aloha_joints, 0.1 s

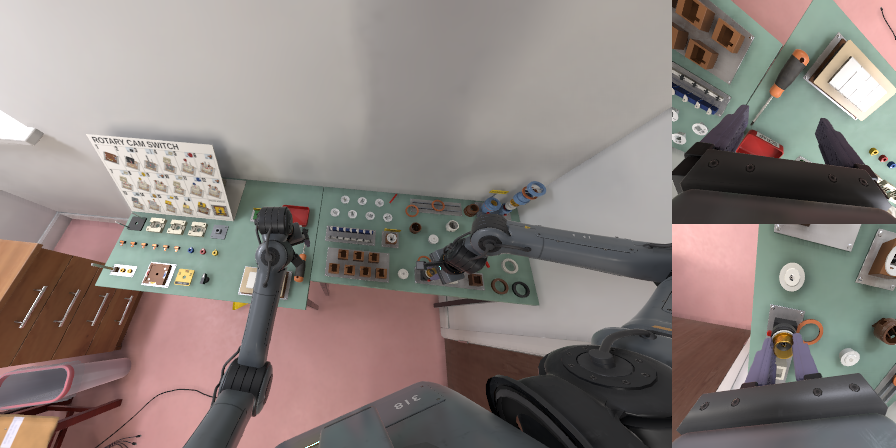R joints 20 81 -59 126 -61 -30 -141, 241 -371 73, 0 0 -100, 100 -7 0, 26. L joints 15 -4 -29 96 11 -111 19, 461 46 126, 0 0 -100, 0 100 0, 94. Torso joints 592. Base. Camera 215 -19 821, 37 -13 -92, -33 -94 0
[0.261, -0.069, -0.508, 1.670, 0.190, -1.937, 0.331, 1.00, 0.343, 1.411, -1.038, 2.204, -1.070, -0.517, -2.469, 0.28, 0.592, 0.000, 0.000, 0.000]

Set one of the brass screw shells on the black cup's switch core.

[0.261, -0.069, -0.508, 1.670, 0.190, -1.938, 0.331, 1.00, 0.343, 1.411, -1.038, 2.204, -1.069, -0.517, -2.470, 0.38, 0.592, 0.000, 0.000, 0.000]
